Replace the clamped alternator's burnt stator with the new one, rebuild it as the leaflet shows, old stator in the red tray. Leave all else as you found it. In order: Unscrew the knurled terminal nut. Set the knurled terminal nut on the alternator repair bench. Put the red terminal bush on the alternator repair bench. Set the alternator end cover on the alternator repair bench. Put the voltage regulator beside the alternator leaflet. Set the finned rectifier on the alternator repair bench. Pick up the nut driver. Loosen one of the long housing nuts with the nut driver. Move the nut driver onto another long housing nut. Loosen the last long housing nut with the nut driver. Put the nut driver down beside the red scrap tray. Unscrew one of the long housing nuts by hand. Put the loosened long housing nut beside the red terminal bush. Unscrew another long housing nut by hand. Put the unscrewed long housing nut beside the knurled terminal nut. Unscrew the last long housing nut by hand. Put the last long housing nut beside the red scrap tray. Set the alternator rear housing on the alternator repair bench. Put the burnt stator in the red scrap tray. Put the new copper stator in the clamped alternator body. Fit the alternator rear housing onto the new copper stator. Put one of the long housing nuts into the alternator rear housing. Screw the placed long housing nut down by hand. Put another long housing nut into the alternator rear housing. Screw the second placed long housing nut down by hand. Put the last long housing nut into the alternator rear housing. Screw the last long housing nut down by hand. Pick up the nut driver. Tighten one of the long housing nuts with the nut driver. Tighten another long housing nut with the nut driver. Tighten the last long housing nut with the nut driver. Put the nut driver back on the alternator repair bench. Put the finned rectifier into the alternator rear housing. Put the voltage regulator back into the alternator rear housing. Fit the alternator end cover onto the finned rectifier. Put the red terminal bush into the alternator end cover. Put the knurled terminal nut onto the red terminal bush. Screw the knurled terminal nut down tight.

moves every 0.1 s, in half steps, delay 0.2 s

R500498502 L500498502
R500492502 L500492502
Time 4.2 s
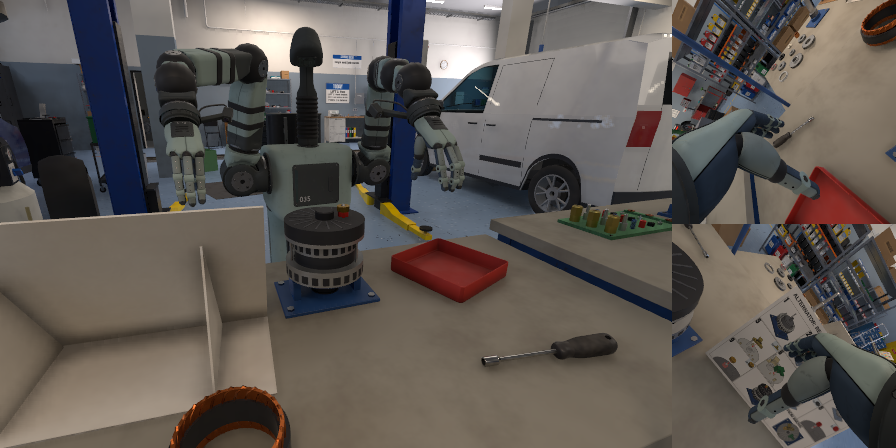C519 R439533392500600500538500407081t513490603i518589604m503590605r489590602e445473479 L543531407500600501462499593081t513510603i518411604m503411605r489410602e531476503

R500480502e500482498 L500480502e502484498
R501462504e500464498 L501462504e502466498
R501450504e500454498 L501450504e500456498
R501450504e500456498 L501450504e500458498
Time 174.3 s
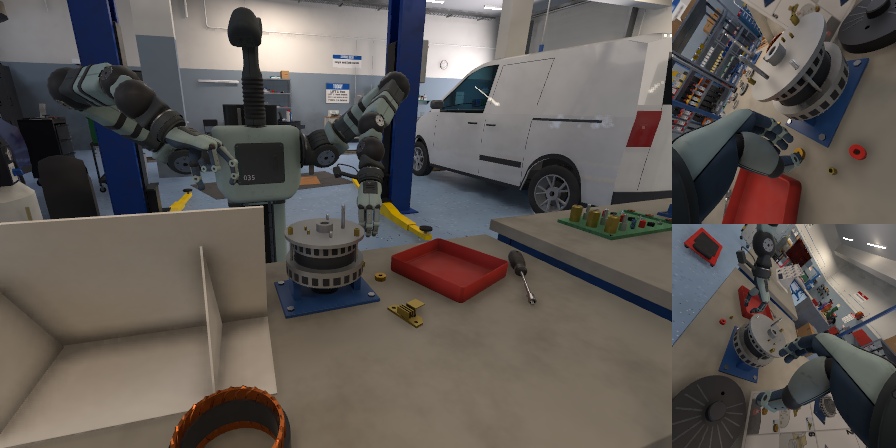C519 R439534415521598498597479489057t513505605i520575606m505574606r492534555e348489459 L515566440500600500508500600017t513475604i517445605m503446605r490445602e541484522

L492408461500536500500
L491418455500536500500
L490432449500536500500
L490458441500536500500
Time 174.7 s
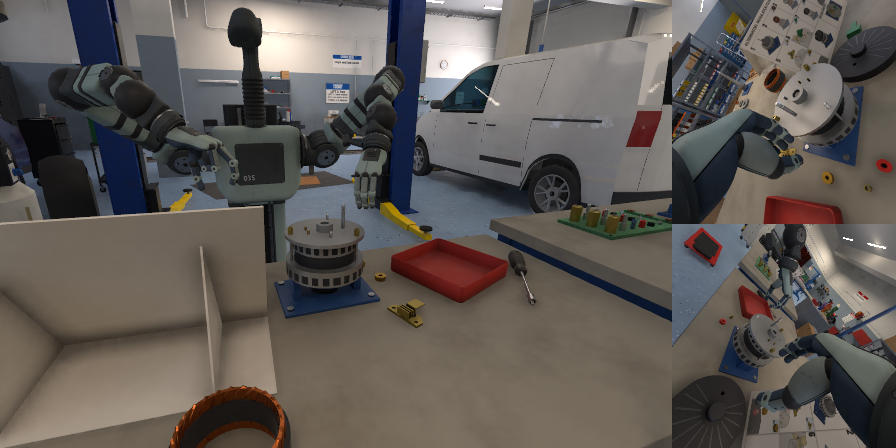C519 R439534415521598498597479489057t513505605i520575606m505574606r492534555e348489459 L514546431500600500533500594018t513476604i517445606m503445605r490445602e538480522

L489482435500536500500
L487512429500534500500
L487530427498532498500
L490534441498524498500
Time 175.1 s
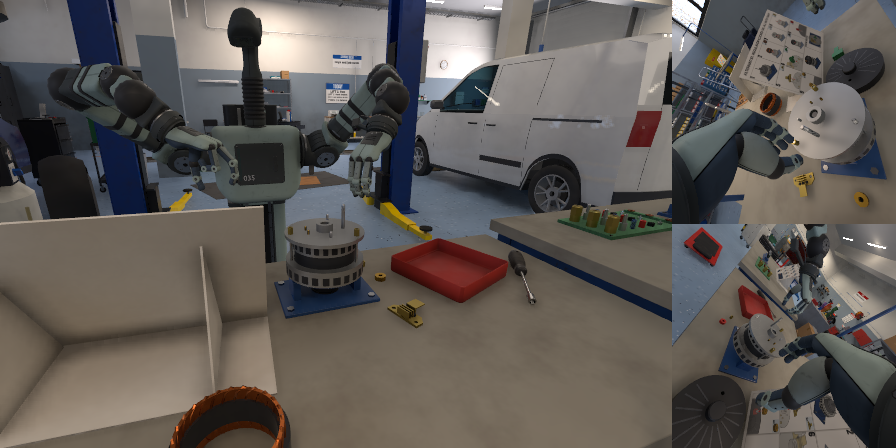C519 R439534415521598498597479489057t513505605i520575606m505574606r492534555e348489459 L511539417500600501557500582018t513476604i517445606m503445605r490445602e532480510

L494524460500516500500
L496512482500508500500
hold
L501498504498500500500
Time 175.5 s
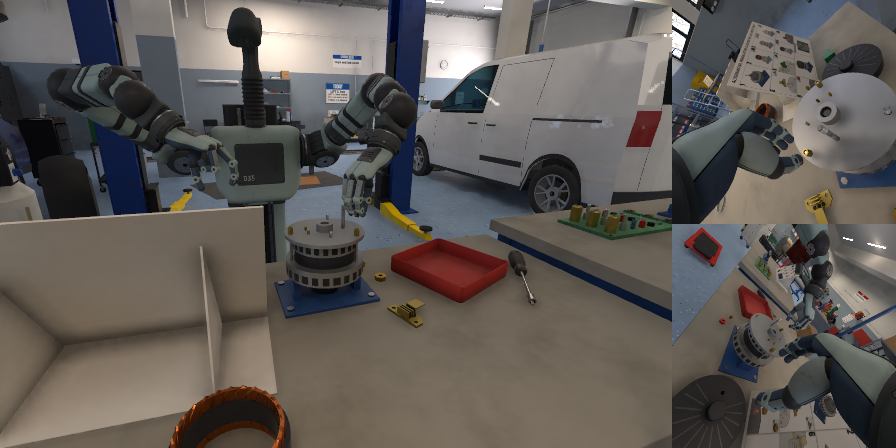C519 R439534415521598498597479489057t513505605i520575606m505574606r492534555e348489459 L509545406500600501569499572018t513476604i517445606m503445605r490445602e527488495

hold
hold
hold
L498518502
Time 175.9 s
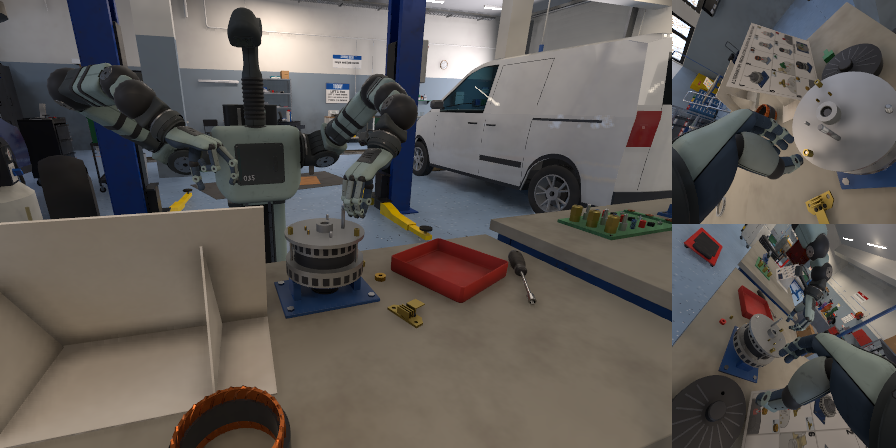C519 R439534416521598498597479489057t513505605i520575606m505574606r492534555e347489459 L509546406500600500570500572018t513476604i517445606m503445605r490445602e526488494

L498538502
L498544502
L500536502
L508520511
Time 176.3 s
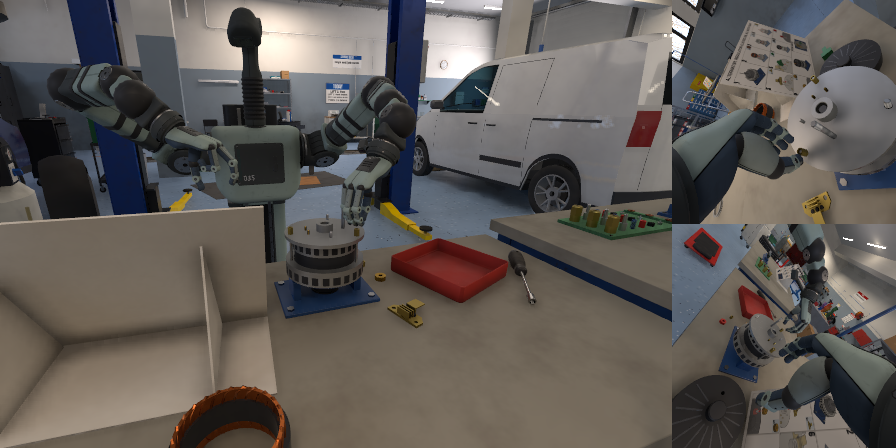C519 R439534415521598498597479489057t513505605i520575606m505574606r492534555e347489459 L509551406500600500570500572018t513476604i517445606m503445605r490445602e527490494

L518506517
L526498505
L525498485
L506500468i499506498
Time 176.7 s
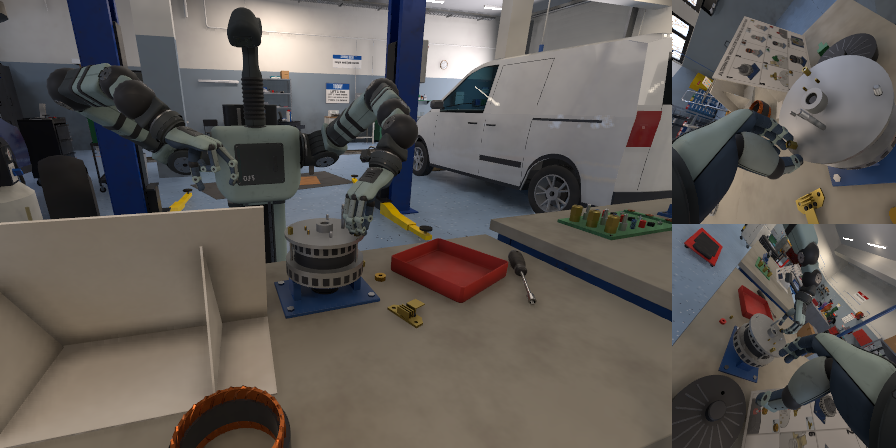C519 R439534415521598498597479489057t513505605i520575606m505574606r492534555e347489459 L511555407500600500570500572019t513476604i518443606m503445605r490445602e529491494

L479500468i500507498
L467498488i500502500
L470496512i500499501
L475498526
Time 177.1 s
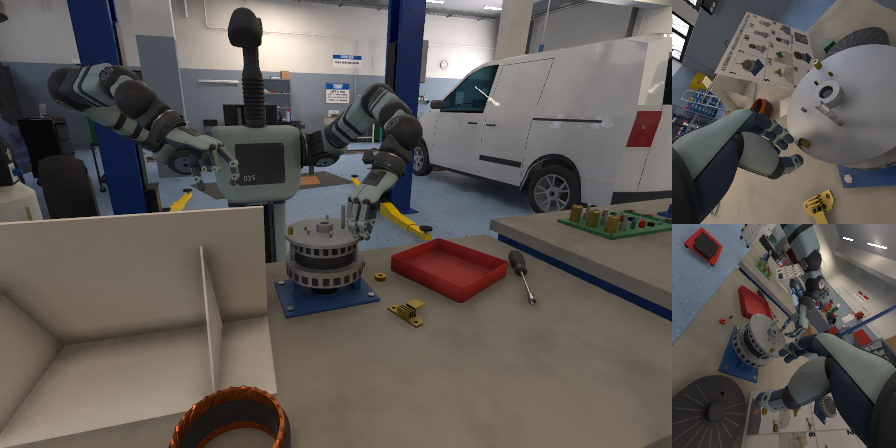C519 R440535415521598498597479489057t513505605i520575606m505574606r492534555e348489459 L510555401500600500570500572017t513476604i518447605m503445605r490445602e526494490

L478498531i500499500
L481500549
L492498561t503496500e532482547
L512498538t501498500
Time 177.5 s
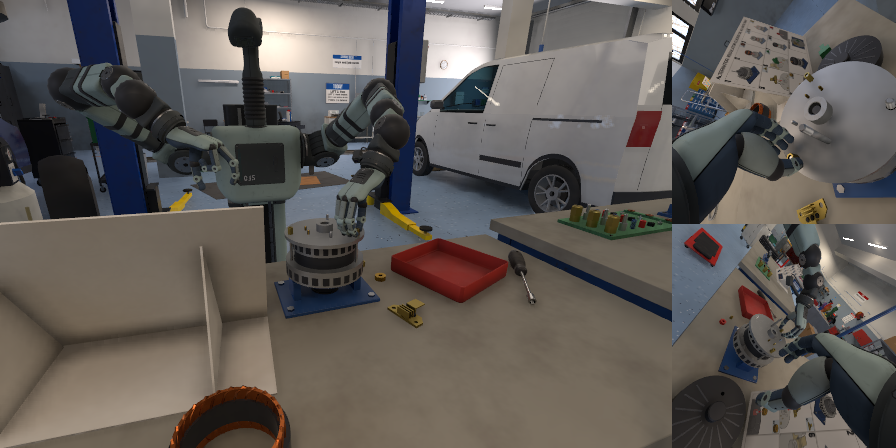C519 R440534416521598498597479489057t513505605i520575606m505574606r492534555e347489459 L506555405500600500570500572021t510479604i517445606m503445605r490445602e527491492

L527498501t500499500
L534502477
L535506470
L539504470r500503499
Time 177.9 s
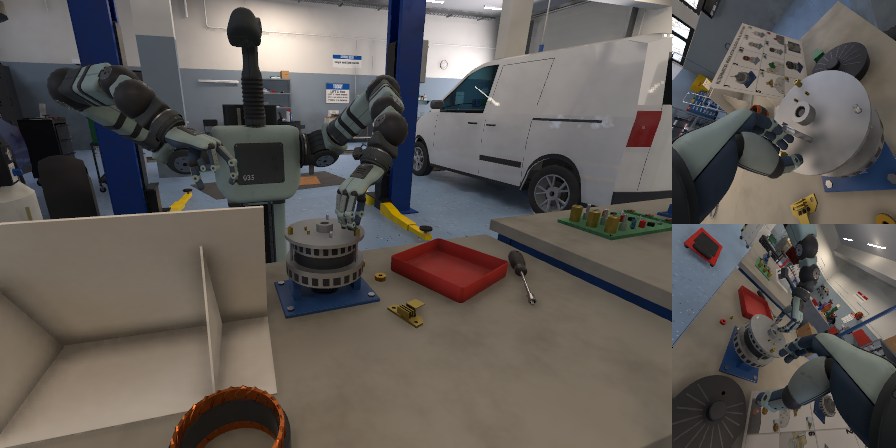C519 R439534416521598498597479489057t513505605i520575606m505574606r492534555e347489459 L508553411500600499570501571018t513476604i518445605m503445605r490442603e531489498

L537504470r500501500
L510500467
L479500470i499505499r500499500
L467498488i500502500
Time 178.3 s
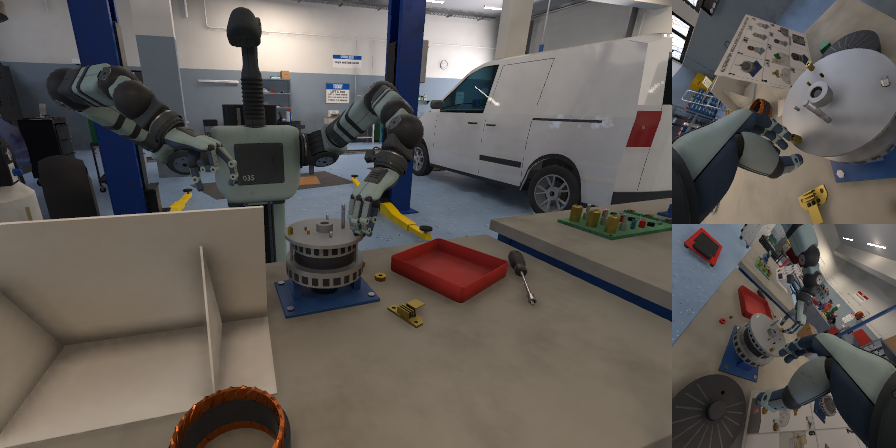C519 R439535415521598498597479489057t513505605i520575606m505574606r492534555e348489459 L513555404500600500570500572019t513476604i518443606m504445605r490446602e529493493

L469498510
L474496524
L478498531t501500500
L482498551t505498500i500499500
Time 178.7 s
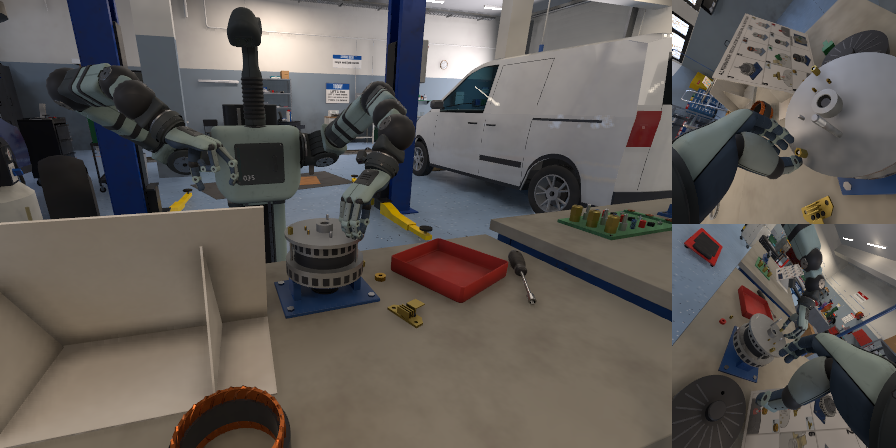C519 R439534415521598498597479489057t513505605i520575606m505574606r492534555e347489459 L508555403500600500569500572019t510477604i518446606m503445605r490445602e526493490

L492498563t505496500
L512498536t501499500
L524498499
L532502475r500503500
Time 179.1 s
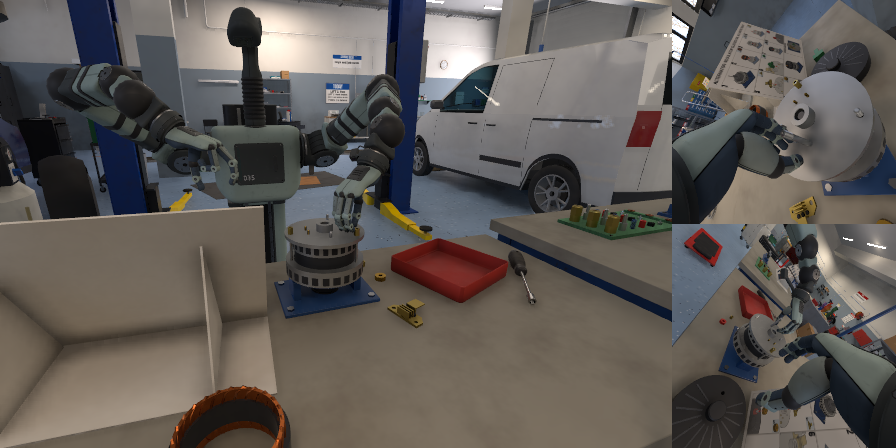C519 R439534416521598498597479489057t513505605i520575606m505574606r492534555e347489459 L505554413500600500570500572018t513476604i518445606m503445605r489443602e530488498

L535504472r500505499
L539504472
L537504472r500501500
L510500467i499503499r500499500
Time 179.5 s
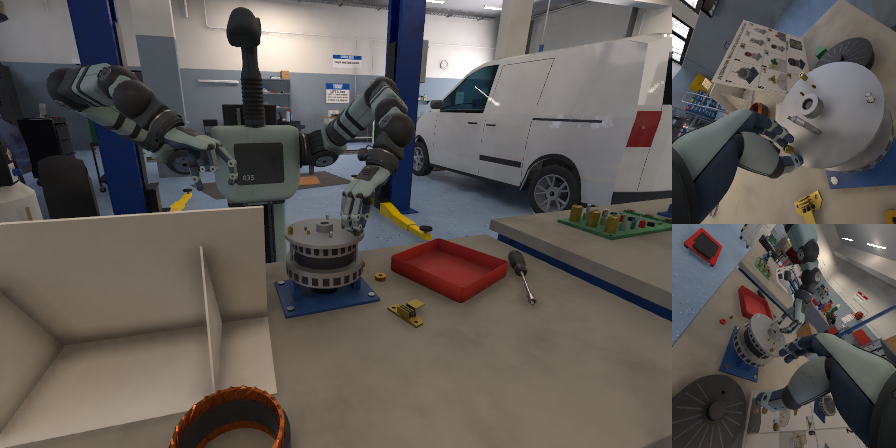C519 R439534415521598498597479489057t513505605i520575606m505574606r492534555e348489459 L510554408500600500570500571020t513476604i518445606m504442606r490445602e530490496

L479498468i499506499
L467498486i500502500
L469498510
L475498526
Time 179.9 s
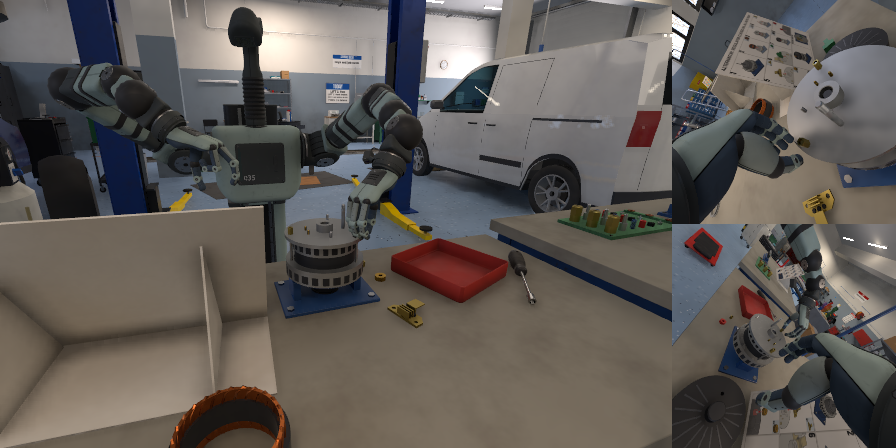C519 R440534415521598498597479489057t513505605i520575606m505574606r492534555e348489459 L511555401500600500570500572018t513476604i517446605m503445605r490445602e527494490

L478498531
L482498551t504497500
L492498563t504496500
L512498538t501498500
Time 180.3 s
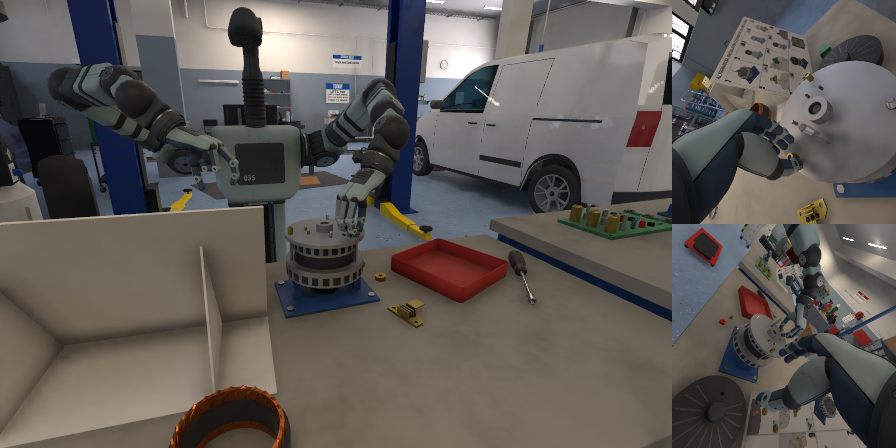C519 R440534415521598498597479489057t513505605i520575606m505574606r492534555e347489459 L506555406500600500570500572020t511478605i518446606m503445605r490445602e527491492

L526500499
L534502475
L537504470t500501500r499505500
L525502483
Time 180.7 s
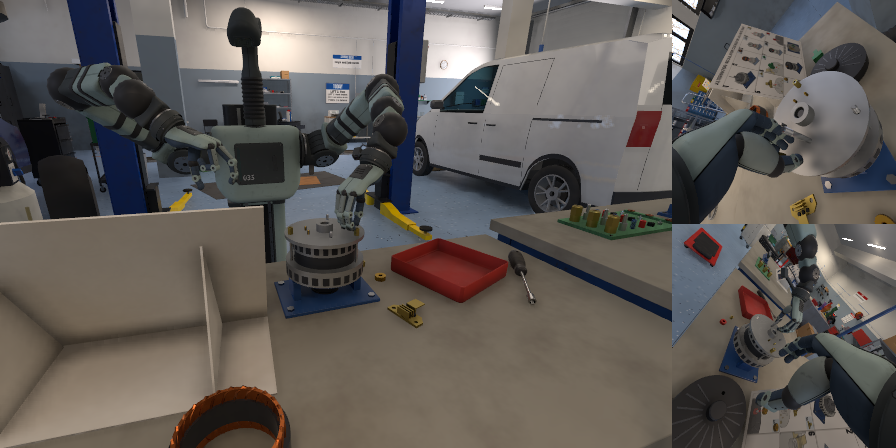C519 R439534416521598498597479489057t513505605i520575606m505574606r492534555e347489459 L507554411500600499570500571017t513475605i518446606m503445605r490441603e530488498

Lr500501500
Lm500504498
Li499502499m500504499
L508500500m500505499
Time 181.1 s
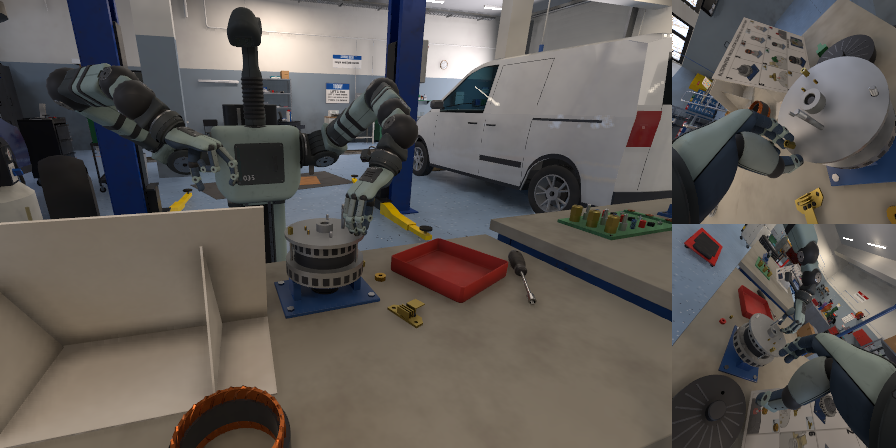C519 R439535415521598498597479489057t513505605i520575606m505574606r492534555e348489459 L511554408500600500570500571020t513476605i518444606m503443606r489446602e529490495

L516500491i499503499m500505499
L524500479i499504498m500504498
L508500468i499507498m500501499
L483500467m500498500
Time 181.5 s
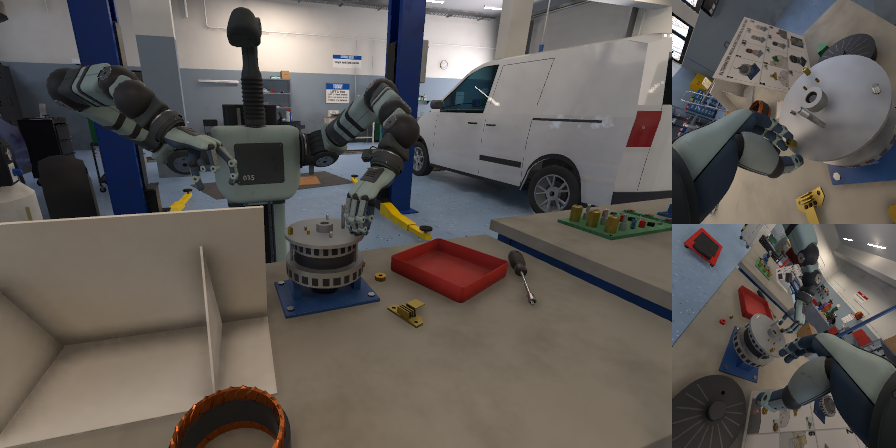C519 R439534415521598498597479489057t513505605i520575606m505574606r492534555e347489459 L511554407500600500570500571020t513476605i518441606m503446605r490445602e529491494

L469498486i500501500
L469498510i500498501m500498501
L475498526
L478498531t501499500e512490518
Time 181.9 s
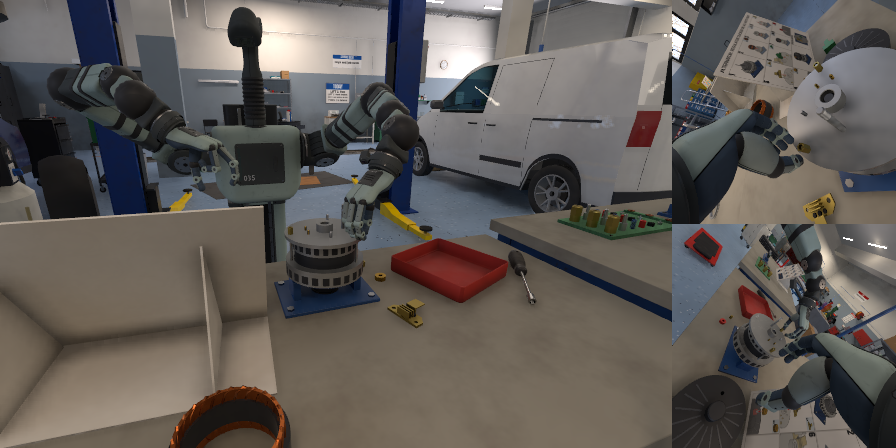C519 R440535415521598498597479489057t513505605i520575606m505574606r492534555e348489459 L510555401500600500570500572017t513476605i517448604m503446605r490445602e526494489

L482498551e523486534
L492498563t504496499
L512498536t501498500
L524498499
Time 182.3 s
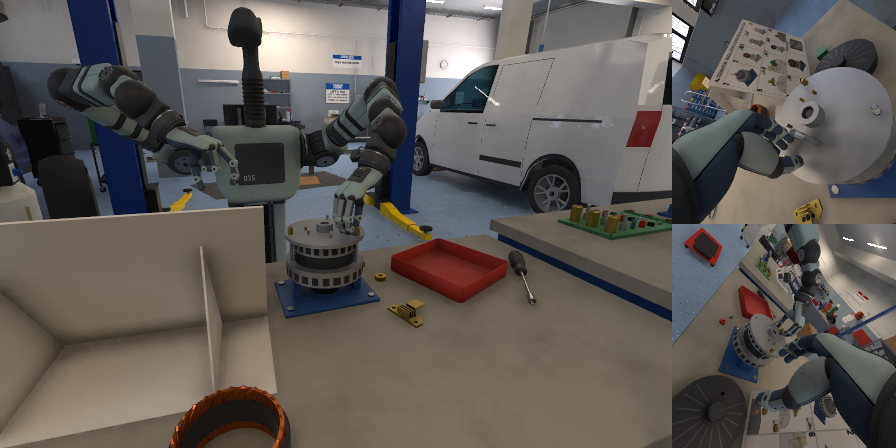C519 R439534415521598498597479489057t513505605i520575606m505574606r492534555e347489459 L505555410500600500570500572019t512477605i517445605m503445605r490445602e529490495

L534502475t499500500
L537502470r499505499
L539502472r500505499
L534500475r500501500
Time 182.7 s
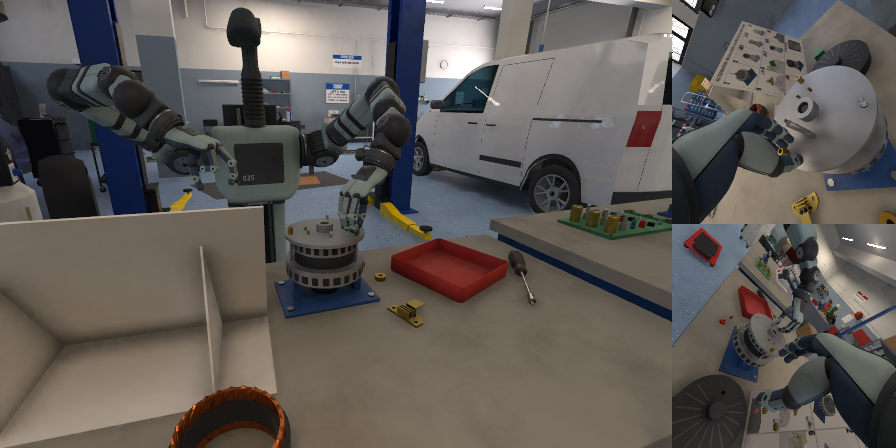C519 R439534415521598498597479489057t513505605i520575606m505574606r492534555e347489459 L508554410500600500570500571018t513475605i517445605m503444606r490442603e530490497

L510500469m500502499
L479500468i499506499
L466498484i500502500
L469498510
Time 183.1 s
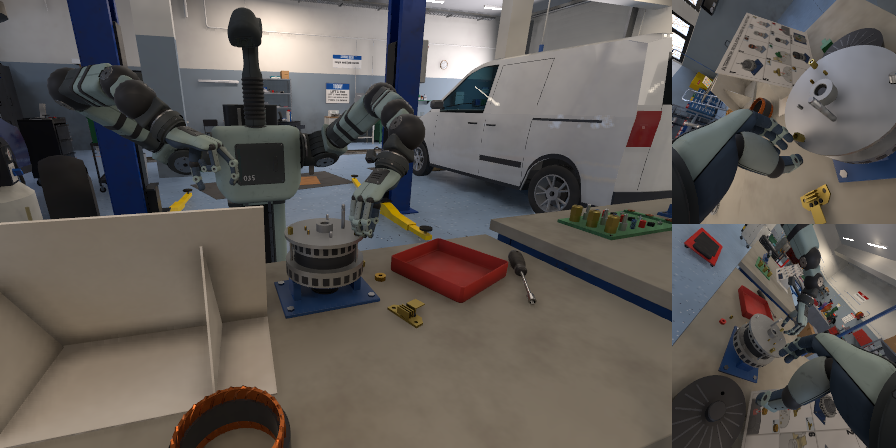C519 R439534415521598498597479489057t513505605i520575606m505574606r492534555e348489459 L513554404500600500570500572018t513476604i518444606m503445605r489446602e528494492

L475496526i500499500
L478498531t502500500
L482498551
L492498563t505496500
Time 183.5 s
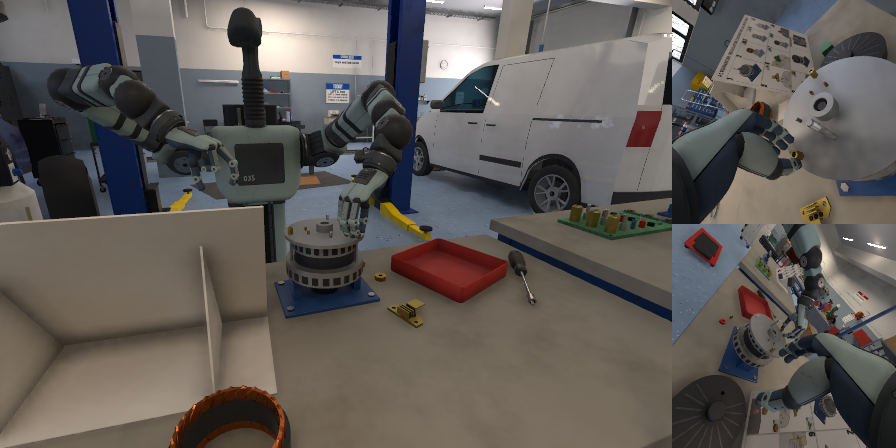C519 R439534415521598498597479489057t513505605i520575606m505574606r492534555e347489459 L507555403500600500569500572019t509478604i517446605m503446605r489445602e527492491

L512498536t501499500
L524500499
L534502477r500503499
L537502472
